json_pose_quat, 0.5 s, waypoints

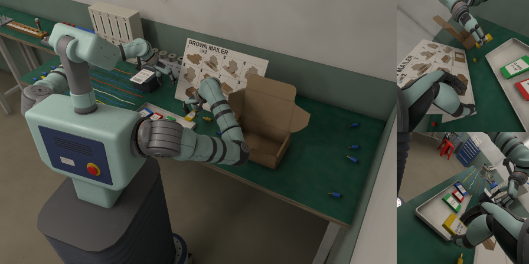R 460 -146 94, 0 -1 -100, 27 96 0, 29, tips 13 19 104, 18 60 105, 3 60 105. L 592 35 126, 0 0 -100, -17 99 0, 34, tips 13 -16 105, 17 -63 105, 3 -62 105. Base. Camera -521 -611 1037, 66 29 -70, 36 -93 -5
{"right": {"position": [0.460, -0.146, 0.094], "rotation": [0.002, 0.136, 0.991, -0.003], "gripper": 0.029, "thumb": [0.013, 0.019, 0.104], "index": [0.018, 0.060, 0.105], "middle": [0.003, 0.060, 0.105]}, "left": {"position": [0.592, 0.035, 0.126], "rotation": [0.001, -0.083, 0.997, 0.000], "gripper": 0.034, "thumb": [0.013, -0.016, 0.105], "index": [0.017, -0.063, 0.105], "middle": [0.003, -0.062, 0.105]}, "base": [0.000, 0.000, 0.000]}

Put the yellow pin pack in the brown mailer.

{"right": {"position": [0.457, -0.328, 0.128], "rotation": [0.002, 0.159, 0.987, -0.004], "gripper": 0.014, "thumb": [0.015, 0.038, 0.099], "index": [0.017, 0.047, 0.101], "middle": [0.004, 0.053, 0.103]}, "left": {"position": [0.592, 0.034, 0.126], "rotation": [0.002, -0.083, 0.997, 0.001], "gripper": 0.035, "thumb": [0.013, -0.015, 0.104]}}
